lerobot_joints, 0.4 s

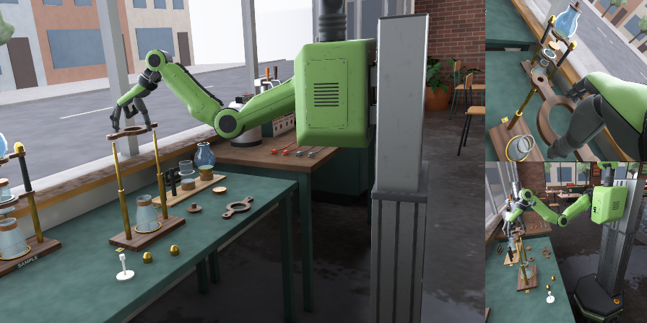R joints 61 -14 77 -101 -13, 674 -9 362, 1 -1 -100, 92 39 0, 83, tips 15 -2 125, 24 97 127, 6 96 125, -10 42 56. Torso joints 660. Base. Camera -164 1001 595, 41 -87 -28, -91 -40 -7
{"j1.pos": 60.6, "j2.pos": -14.4, "j3.pos": 76.7, "j4.pos": -101.5, "j5.pos": -12.5, "grip.pos": 87, "thumb_x.pos": 15.0, "thumb_y.pos": -2.0, "thumb_z.pos": 125.0, "index_x.pos": 23.8, "index_y.pos": 97.1, "index_z.pos": 126.5, "middle_x.pos": 5.7, "middle_y.pos": 95.7, "middle_z.pos": 125.0, "ring_x.pos": -10.2, "ring_y.pos": 42.3, "ring_z.pos": 55.9, "t1.pos": 659.9, "forward.pos": 0.0, "left.pos": 0.0, "turn_left.pos": 0.0}

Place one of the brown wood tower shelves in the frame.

{"j1.pos": 59.0, "j2.pos": -14.4, "j3.pos": 77.2, "j4.pos": -100.8, "j5.pos": -12.3, "grip.pos": 72, "thumb_x.pos": 15.2, "thumb_y.pos": 16.3, "thumb_z.pos": 126.7, "index_x.pos": 23.2, "index_y.pos": 92.4, "index_z.pos": 127.5, "middle_x.pos": 5.8, "middle_y.pos": 81.4, "middle_z.pos": 124.2, "ring_x.pos": -10.2, "ring_y.pos": 43.3, "ring_z.pos": 55.9, "t1.pos": 660.0, "forward.pos": 0.0, "left.pos": 0.0, "turn_left.pos": 0.0}
